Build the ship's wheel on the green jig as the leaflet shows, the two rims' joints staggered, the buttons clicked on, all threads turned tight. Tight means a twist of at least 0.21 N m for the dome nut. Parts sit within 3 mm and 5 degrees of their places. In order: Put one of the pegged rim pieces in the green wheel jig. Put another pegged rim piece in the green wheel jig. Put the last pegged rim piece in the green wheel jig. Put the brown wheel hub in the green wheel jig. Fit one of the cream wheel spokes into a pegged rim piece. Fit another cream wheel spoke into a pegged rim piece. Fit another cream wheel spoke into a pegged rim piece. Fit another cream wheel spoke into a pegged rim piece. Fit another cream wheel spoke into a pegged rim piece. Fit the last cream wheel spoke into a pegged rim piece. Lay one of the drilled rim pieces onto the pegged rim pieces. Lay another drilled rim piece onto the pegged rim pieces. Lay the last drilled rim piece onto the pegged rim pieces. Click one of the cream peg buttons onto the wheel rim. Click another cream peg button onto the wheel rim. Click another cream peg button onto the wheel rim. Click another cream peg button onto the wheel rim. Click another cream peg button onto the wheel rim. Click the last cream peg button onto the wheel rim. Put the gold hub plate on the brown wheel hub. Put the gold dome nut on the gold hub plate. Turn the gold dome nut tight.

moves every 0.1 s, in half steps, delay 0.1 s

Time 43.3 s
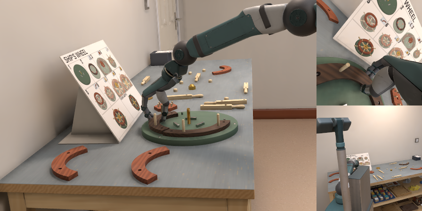C515 R490596580504599510410499544028t515524624i524567625m506567625e586520517

hold
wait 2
R502502500t500512497i500494499m500494498
Rt500499500i500499500m500499500
Rt500498500i500502500m500502500
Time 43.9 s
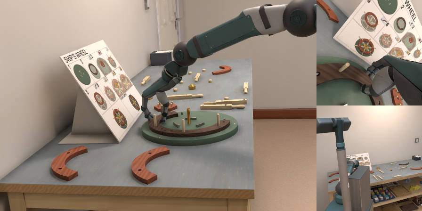C515 R490596580504599510410499544029t515524624i524568626m507568625e586520517

R500502498t500496500i499504500m500504500
Rt500492500i499509500m500509500
Ri500510500
Rt500496500i500509499m500505500
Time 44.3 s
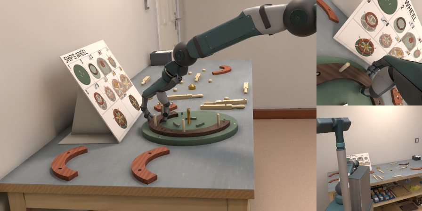C515 R490596580504599510410499544037t515520624i523571626m507572625e586520517

Rt500499500i500506499
R505482503500502500500t500501500
R511446510i501500500
R528422522498508500500i501497501
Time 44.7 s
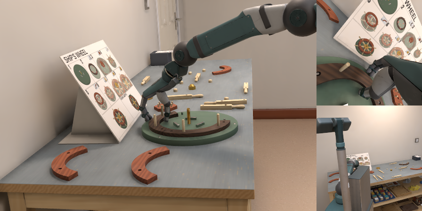C515 R490595580504599510411499545048t515516624i523580625m507577625e586519517

R552424536494516501500
R570432548493522504500
R575434553493522504500
R575434553495522503500
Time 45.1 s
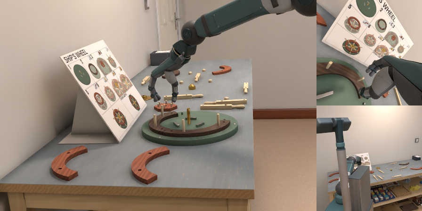C515 R500580587503600507416499554046t515516624i524578626m507577625e593506518

R576436555493524504500
R573440552493522504500
R568446547494520501500
R550460533496514501500
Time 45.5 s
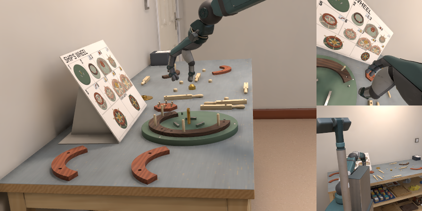C515 R515567597501600502426499567046t515516624i524577626m507577625e602496520

R523480517
R505496505
hold
hold
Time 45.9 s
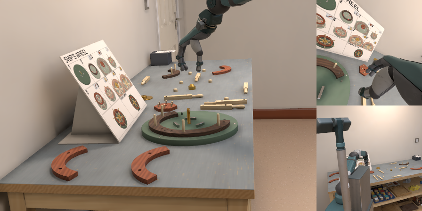C515 R521561602500600500430500572046t515516624i524577626m507577625e605493521

hold
hold
B500500506
B500500517
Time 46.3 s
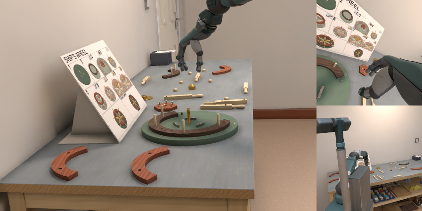C515 R521561602500600500430500572046t515516624i524577626m507577625e605493521

B500500531
R500500498 B500500542
R500500498 B500500552
R500498498 B500500561
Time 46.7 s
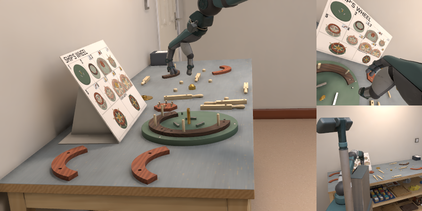C515 R510562587500600500424500565046t515516624i524577626m507577625e602493516

B500500569
R500500498 B500500575
R500500498 B500500578
B500500580
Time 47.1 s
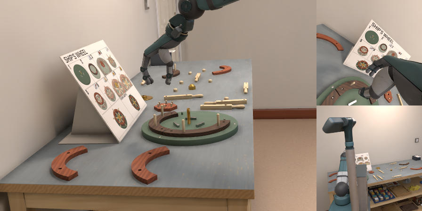C515 R492561552500600500412500547046t515516624i524577626m507577625e596493503

B500500579
B500500576
B500500572
B500500565
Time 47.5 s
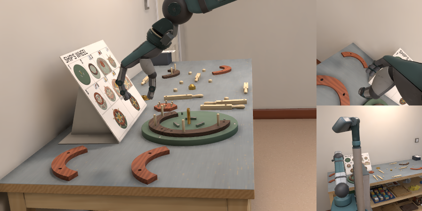C515 R480561511500600500403500526046t515516624i524577626m507577625e593493486

R500500500 B500500557
B500500547
B500500537
R500500502 B500500525
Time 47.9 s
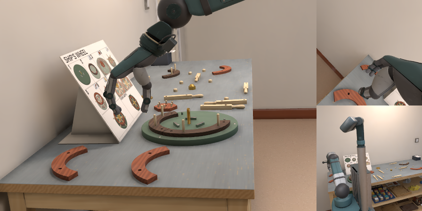C515 R477561481500600500401500510046t515516624i524577626m507577625e593493474

B500500512
R500500502 B498500503
B491500499
B483500499
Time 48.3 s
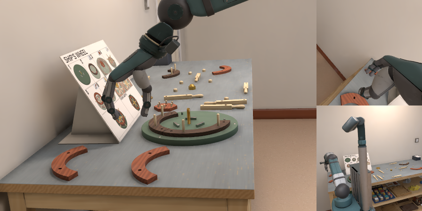C515 R477562476500600500400500507046t515516624i524577626m507577625e593493471

B474500499
B467500500
B459500500
B453500500
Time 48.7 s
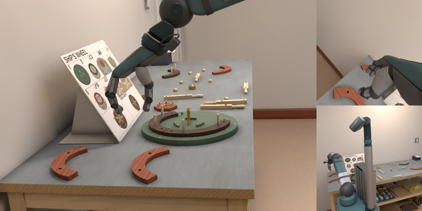C515 R478562487500600500400500507046t515516624i524577626m507577625e594493481

B446500500
B441500500
B436500500
B433500499
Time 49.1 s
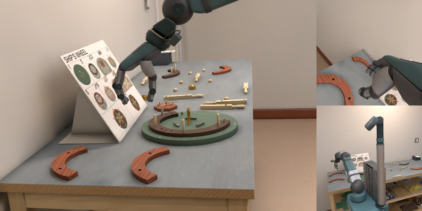C515 R481562511500600500400500507046t515516624i524577626m507577625e596493503

B430500499
B428500500
B427500500
B427500500
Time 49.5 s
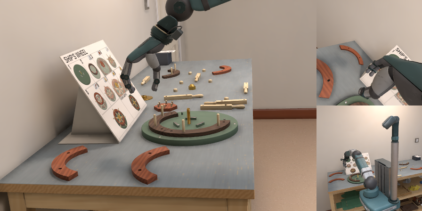C515 R483561541500600500400500507046t515516624i524577626m507577625e599493532

B428500500
B430500500
B433500500
B437500500
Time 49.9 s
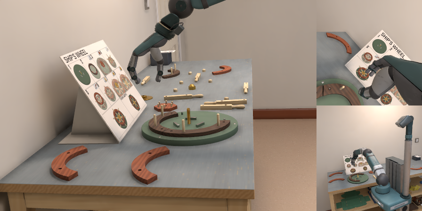C515 R486562571500600500400500507046t515516624i524577626m507577625e602493562

B441500500
B446500499
B453500499
B460500500
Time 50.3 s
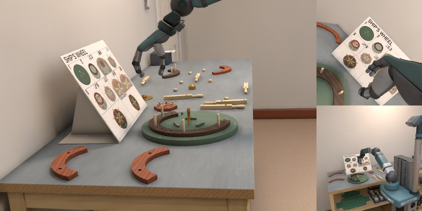C515 R488561596500600500400500507046t515516624i524577626m507577625e604493588

R500500498 B467500500
B475500500
B483500500
B492500500
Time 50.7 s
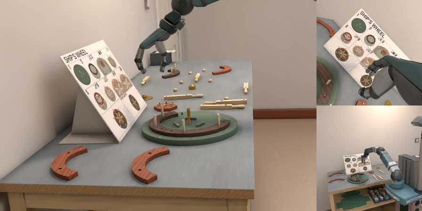C515 R489561609500600500400500507046t515516624i524577626m507577625e605493602

hold
hold
hold
B499500504
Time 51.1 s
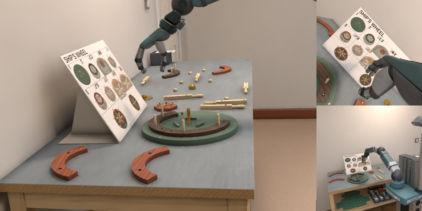C515 R489562609500600500400500507046t515516624i524577626m507577625e605493604

B499500507
hold
B497500502
B491500500
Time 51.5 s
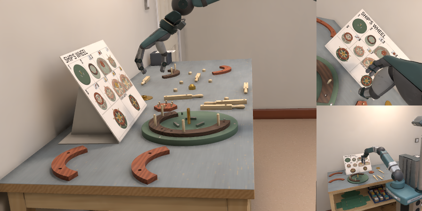C515 R490562607500600500400500506046t515516624i524577626m507577625e605493604

B482500500
B474500500
B466500500
B459500500
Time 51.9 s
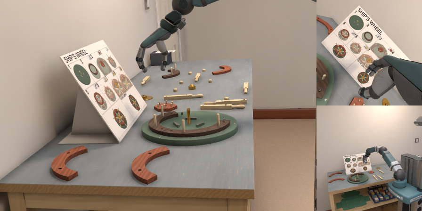C515 R490562616500600500400500506046t515516624i524577626m507577625e606493610

B452500500
B446500500
B441500500
B436500500
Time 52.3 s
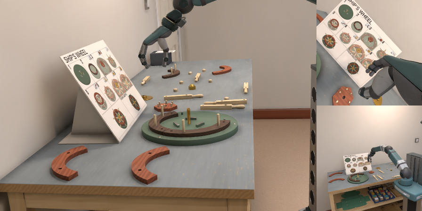C515 R492562636500600500400500506046t515516624i524577626m507577625e608493630

B432500500
B430500500
B428500499
B427500499
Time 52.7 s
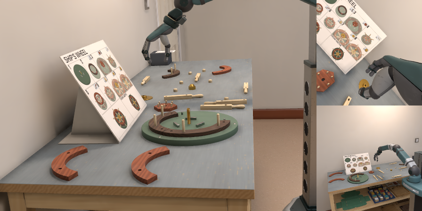C515 R494562665500600500400500506046t515516624i524577626m507577625e610493658

B427500500
B428500500
B429500500
B432500500
